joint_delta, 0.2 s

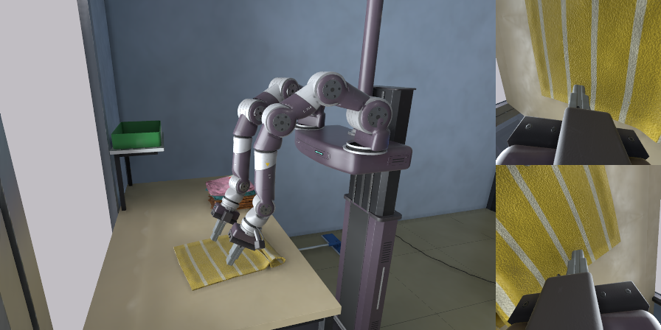R joints -19 70 33 71 3 -25 -72, 508 -37 36, 49 15 -86, 87 -7 48, 0. L joints -10 61 50 68 1 -28 -86, 482 120 35, 49 -7 -87, -87 6 -49, 0. Torso joints 889. Base. Camera 665 966 639, -26 -92 -30, -96 28 0

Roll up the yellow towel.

R500536490467512498486500 L503536491470499496496500 B500500500
